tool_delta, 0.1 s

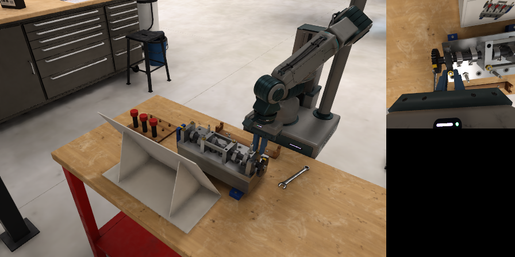R 221 613 741, 0 100 0, -75 0 66, 14. Base. Camera 783, 0 58 81, 100 0 0

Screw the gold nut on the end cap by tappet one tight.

R500500497499500504509 B500500500
